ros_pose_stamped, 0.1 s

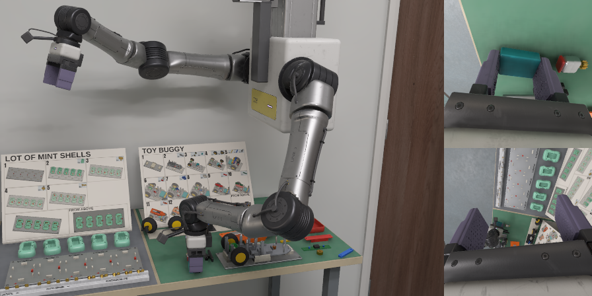R 703 20 1334, 29 11 -95, 34 -94 0, 94. L 343 140 803, 0 0 -100, -16 -99 0, 47. Base. Camera 659 1392 1496, -29 -92 -25, -96 29 2
right_pose: {position: {x: 0.7034, y: 0.0201, z: 1.3336}, orientation: {x: -0.973, y: -0.173, z: -0.153, w: 0.028}}
right_gripper: {position: 0.0940}
left_pose: {position: {x: 0.3434, y: 0.1400, z: 0.8026}, orientation: {x: 0.997, y: -0.083, z: 0.000, w: 0.001}}
left_gripper: {position: 0.0469}
base: {forward: 0.0000, left: 0.0000, turn_left: 0.000}

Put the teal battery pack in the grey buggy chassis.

left_pose: {position: {x: 0.3423, y: 0.1398, z: 0.8057}, orientation: {x: 0.997, y: -0.083, z: 0.000, w: 0.001}}
left_gripper: {position: 0.0369}
